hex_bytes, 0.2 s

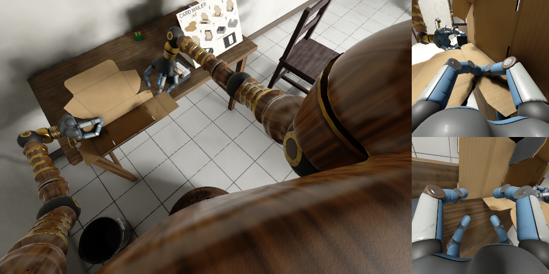R -265 772 664, -45 82 -34, -88 -48 0, 85, tips 0 -52 179, 52 0 179, 0 52 179, -52 0 179. L -541 780 460, 74 34 58, 24 67 -70, 6, tips 0 13 169, 10 1 167, -3 -13 169, -11 -1 168. Base. Camera 1632, 0 91 42, 100 0 0

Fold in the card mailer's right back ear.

83883F8D68008008009188008008008008008008008008008008008008068017FE800800800FFF800800800800800800800800800800800800800800800
